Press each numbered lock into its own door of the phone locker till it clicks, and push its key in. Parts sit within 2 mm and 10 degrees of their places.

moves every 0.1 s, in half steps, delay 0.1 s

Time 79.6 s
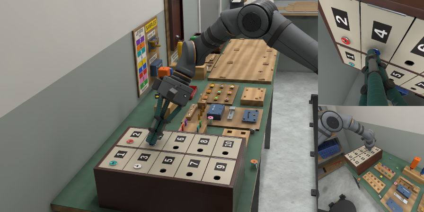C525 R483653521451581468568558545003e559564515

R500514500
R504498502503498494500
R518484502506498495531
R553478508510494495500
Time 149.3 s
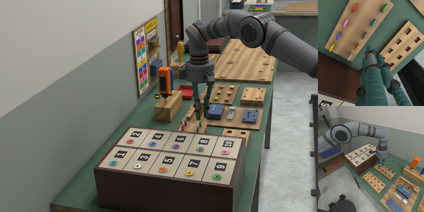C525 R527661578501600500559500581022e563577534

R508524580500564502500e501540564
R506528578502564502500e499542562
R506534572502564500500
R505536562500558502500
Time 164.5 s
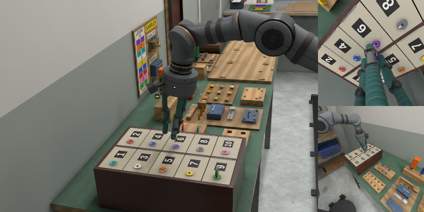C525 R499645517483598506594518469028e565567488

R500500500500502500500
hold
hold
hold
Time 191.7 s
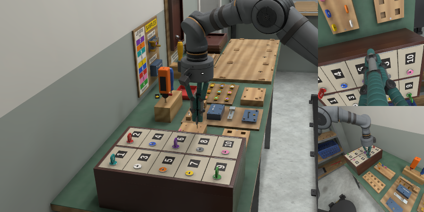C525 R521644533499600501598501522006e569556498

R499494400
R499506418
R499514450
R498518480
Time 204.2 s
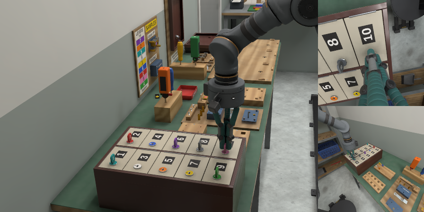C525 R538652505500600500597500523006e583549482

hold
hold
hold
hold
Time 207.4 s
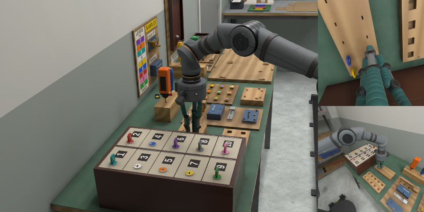C525 R518677570500600500598500521021e557582531

R500526500
R500516500500500500479
R500508500
R500502500
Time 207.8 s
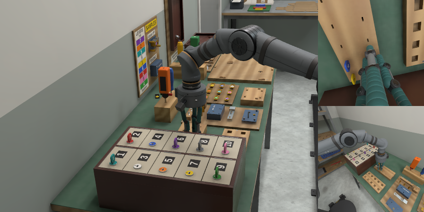C525 R518681570500600500598500521017e557584532

hold
hold
hold
hold
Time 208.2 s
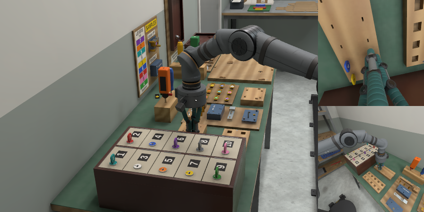C525 R518681570500600500598500521006e557584532

hold
hold
hold
R500488500
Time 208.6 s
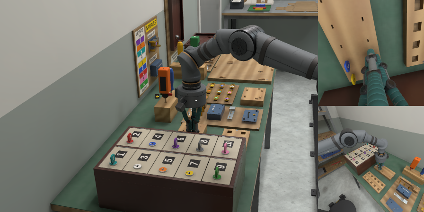C525 R518681570500600500598500521006e557584532

R500472500
R500448498
R499428494
R494408479
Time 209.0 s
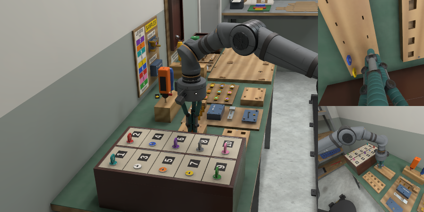C525 R518670570500600501598500521006e558577530

R490398463
R484402441e503446455
R478416422e500458444
R470434407
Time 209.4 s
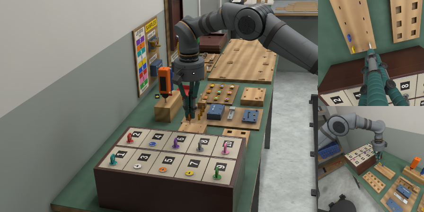C525 R515649558500600501598500521006e560565520

R467448397498498498500
R468464391
R468474389
R466480389
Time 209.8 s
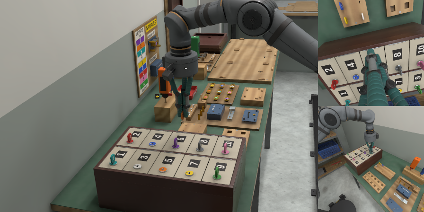C525 R507640535500600500598500522006e558560506

R466482387
R466486387
R466490387500498500500e487508435
R466496387e483516437
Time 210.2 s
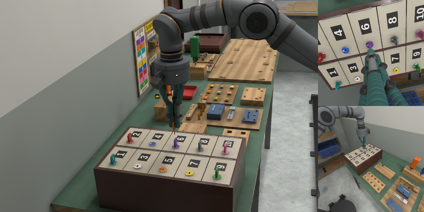C525 R500637510500600500598500522006e555559492

R466506389e482518442
R472522402e484524447
R476536424
R485538455
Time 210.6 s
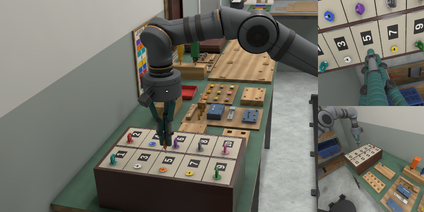C525 R493641489501600501597499522006e551565480

R494530483
R500516498
hold
hold
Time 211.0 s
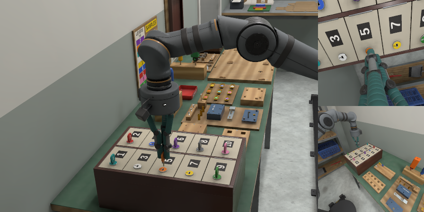C525 R492645487500600500597500522006e550567479

hold
R498502500
R496506502
R494510505
R494510503
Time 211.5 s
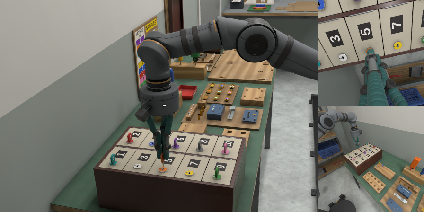C525 R492646487500600500597500522006e550568479

R498510500
R500510500
R500512500
R500512500
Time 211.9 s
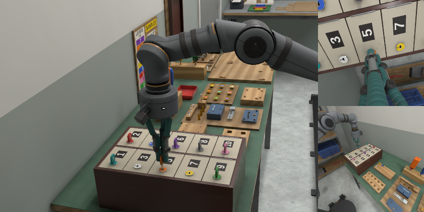C525 R491648487500600500597500522006e549569479

R500510500
R500510500
R500512500
R500512500
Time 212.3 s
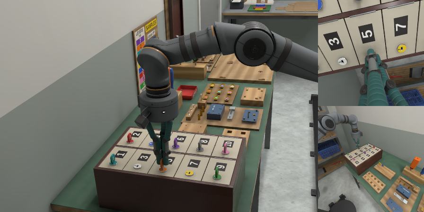C525 R492651487500600500597500522006e549570479

R500510500
R500506500
hold
hold
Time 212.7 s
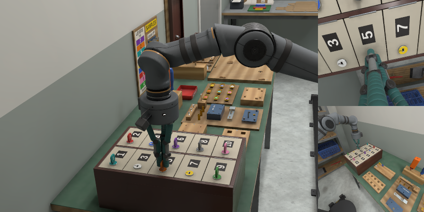C525 R492652487500600500597500522006e549570479

hold
hold
hold
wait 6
R500504500500500500515
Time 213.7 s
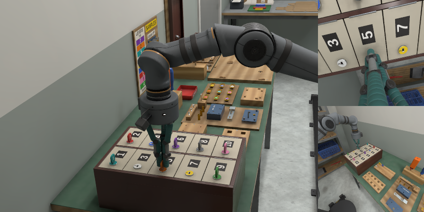C525 R492652487500600500597500522006e549570479

hold
hold
hold
hold
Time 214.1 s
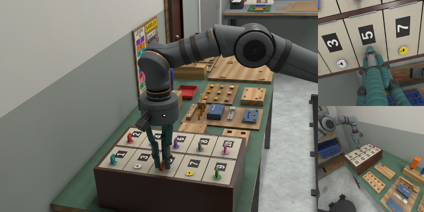C525 R491653487500600500597500522021e549570479

hold
R498496500
R498484500
R500470504
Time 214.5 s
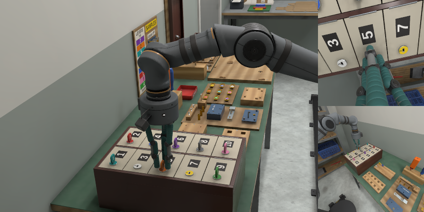C525 R491651487500600500597500522021e549570479

R503460514500502502500
R504460534500506502514
R508470574500512502500
R511484605500516504500
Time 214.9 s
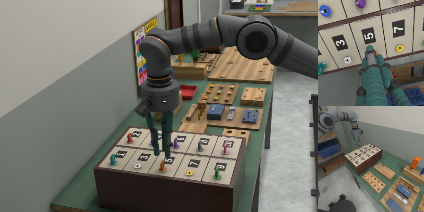C525 R492643495498600501598502518025e551565484

R515496621501520506500e515494561
R515502621501520506500e513502563
R513506619501518506500e511506565
R513508621503518506500e507508566
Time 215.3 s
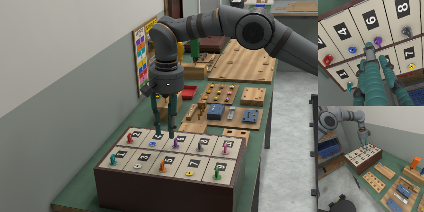C525 R495643518494600501600505505035e554564494

R513510623503518506500e507512568
R513512621501518508500
R513518619501520508500
R513528617501520506500
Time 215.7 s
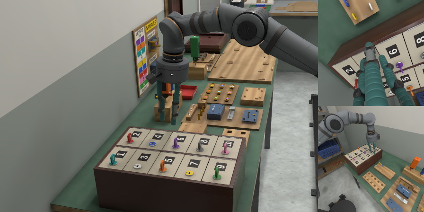C525 R499646548489599503599511489035e556568513

R512544609501518506500
R511562599501518508500
R508578576501518508500
R506584552501516506500e503560530
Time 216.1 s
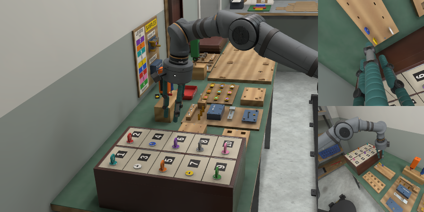C525 R502659570486599504596515475035e556577528

R501570526501512506500e501552514
R499546508500508504500
R500518498
R500504498
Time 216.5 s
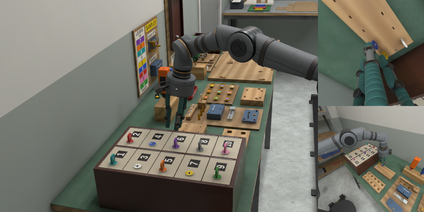C525 R502670573484599505594517469035e556585530

hold
hold
R496520500
R494536501
R496540500
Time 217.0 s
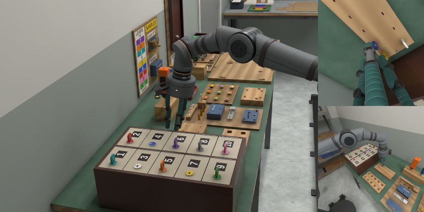C525 R502671573484598505594517469035e556586530

R498534500
R500524498
R500516498500500500489
R500508500
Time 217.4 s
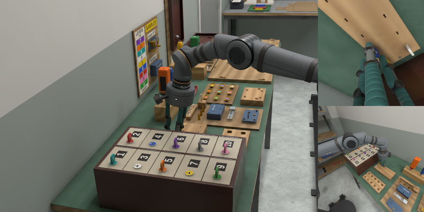C525 R501679573484599505594517469035e555591531

hold
hold
hold
hold
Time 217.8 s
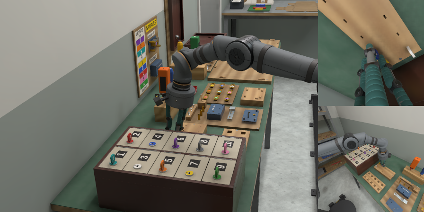C525 R501680573484599505594517469028e555591531

hold
R500500500500500500507
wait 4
R500488500
R500470500
R500446496
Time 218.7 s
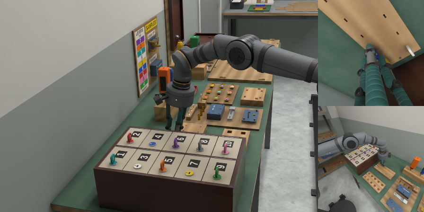C525 R501678573484599505594517469028e555591531

R497426490
R489408475
R483400456500498500500
R474410428e495450450
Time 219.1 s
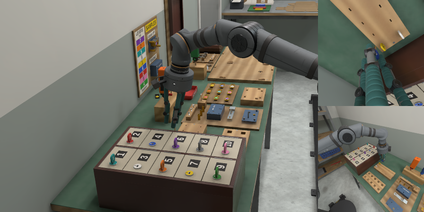C525 R499661570483598506594518469028e556581528

R466428409e491466439
R459450398
R459466394
R458476390
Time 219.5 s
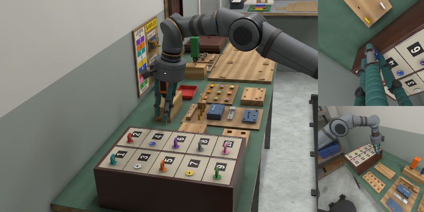C525 R491646547483598506594518470028e553571512

R458484390
R461494400
R467502417
R479506450
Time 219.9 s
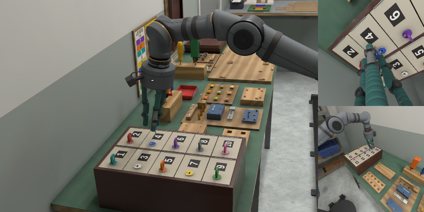C525 R483643527483598506594518470028e550570502

R491508477
R497506494
hold
hold
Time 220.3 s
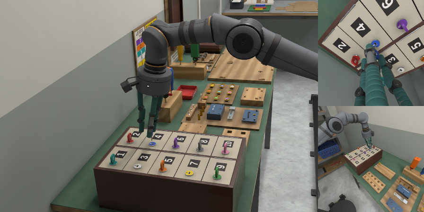C525 R481645522483598506594518470028e549571498

hold
R500504502
R502510502
R502512500
R500512498
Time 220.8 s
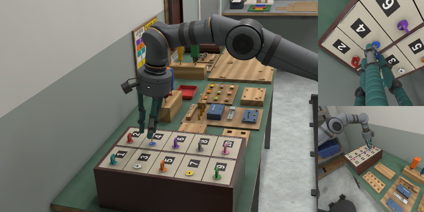C525 R481646522483598505594518470028e549572498

R500512500
R500512502
R500510500e498512498
R500510500
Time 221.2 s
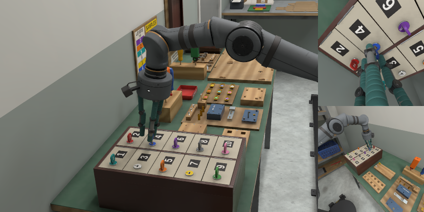C525 R481649522483598505594518470028e548574497

R500510500
R500512500
R500512500
R500510500
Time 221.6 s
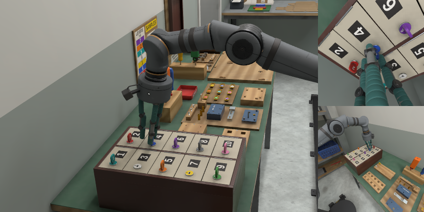C525 R481651522483598506594518470028e548575497

hold
hold
R500500500
hold
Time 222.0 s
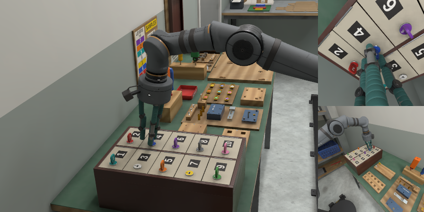C525 R481652522483598506594518470028e548575497

hold
hold
R500500500500500500510
R500500500500500500508
hold
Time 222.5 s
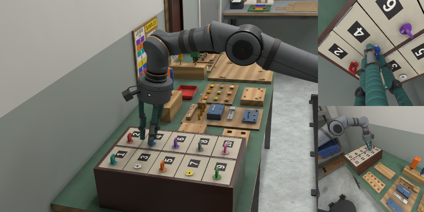C525 R481652522483598505594518470028e548575497

hold
R500496500
R500484500
R502472504
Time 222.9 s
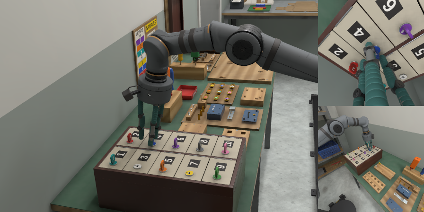C525 R481651522483598505594518470036e548575497

R511462511
R527466531
R553484561
R571502583
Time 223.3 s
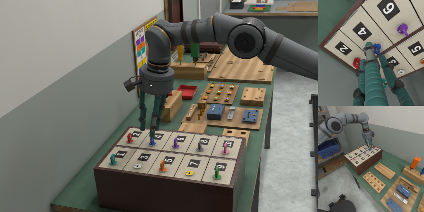C525 R485644527483598506594518470036e553569500

R578516592
R578530590
R576548586e539510542
R566564575e530528539
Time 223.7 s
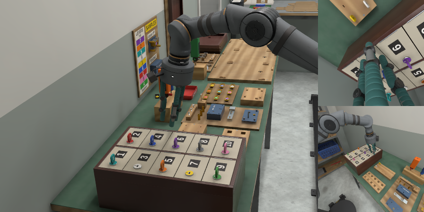C525 R502649547483598505594518470036e563567509

R550582557
R532586539
R516572520
R507546507502502500500
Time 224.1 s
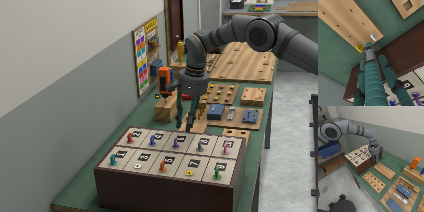C525 R512664557483598505594518470036e565574515

R502518500
hold
hold
hold
